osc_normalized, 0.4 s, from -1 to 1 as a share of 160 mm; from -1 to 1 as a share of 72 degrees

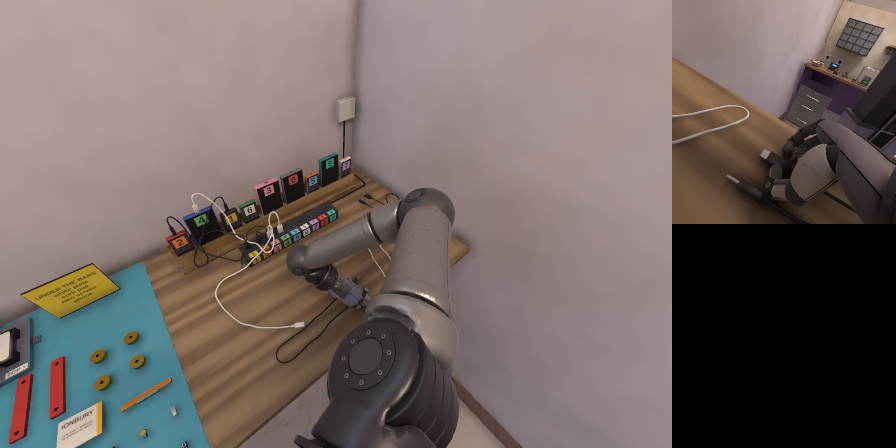R 185 -421 852, -24 -45 -86, -94 34 9, 12, tips 14 22 91, 14 57 92, 5 37 62, -8 34 55. Base. Head -63 46. Camera 86 -74 1493, 31 -61 -72, -89 -45 0

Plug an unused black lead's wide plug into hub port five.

[-0.066, 0.018, -0.008, 0.000, 0.000, 0.000, 0.70, 0.000, 0.000, 0.000, 0.000, 0.000, 0.000, 0.000, 0.000, 0.000, 0.000, 0.000, 0.000, 0.000, 0.000, 0.000, 0.000, 0.000]
